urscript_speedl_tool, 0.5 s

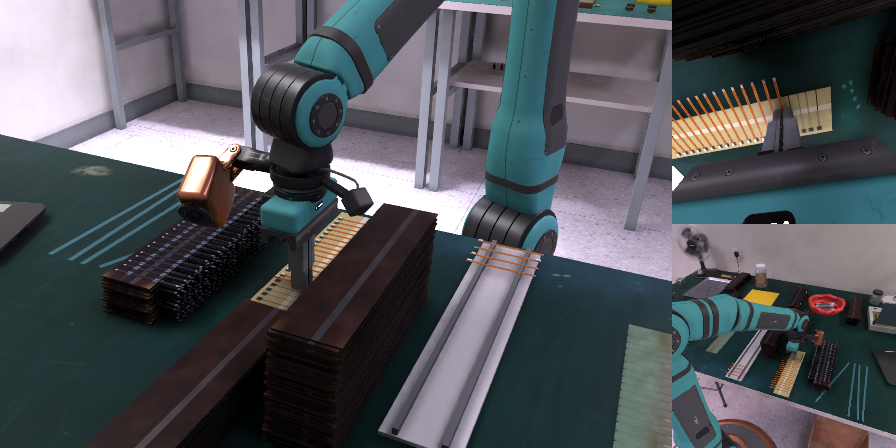R -37 454 717, 0 100 0, -43 0 -90, 2. Camera 470, 1 47 88, 100 -1 0

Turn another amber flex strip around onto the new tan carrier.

speedl(in_tool([-0.001, 0.001, 0.001, 0.00, 0.00, 0.00]), a=5)
rq_move(232)
